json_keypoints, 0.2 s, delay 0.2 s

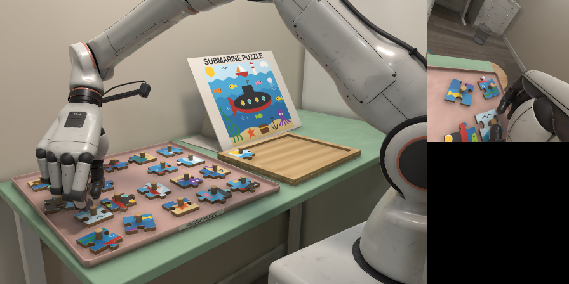R 501 357 34, 0 1 -100, -81 59 0, 10, tips 24 44 154, 25 90 156, 9 62 105, -14 57 94, -30 56 84. Base. Camera -204 538 374, 80 -53 -30, -55 -83 -1
{"arm": {"points": [500.4, 356.1, 154.2, 513.1, 347.9, 34.2, 488.7, 365.6, 34.2], "thumb": [24.3, 44.1, 154.3], "index": [25.1, 89.6, 156.4], "middle": [9.2, 61.6, 105.1], "ring": [-13.8, 56.8, 93.8], "little": [-30.2, 55.7, 84.2]}, "base": [0.0, 0.0, 0.000]}

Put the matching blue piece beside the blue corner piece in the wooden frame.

{"arm": {"points": [501.4, 354.7, 150.4, 513.8, 346.7, 30.3, 489.0, 364.6, 30.5], "thumb": [24.5, 44.0, 154.3], "index": [25.1, 89.5, 156.4], "middle": [9.2, 62.1, 104.8], "ring": [-13.9, 56.8, 93.6], "little": [-29.8, 55.7, 84.2]}, "base": [0.0, -0.1, 0.000]}
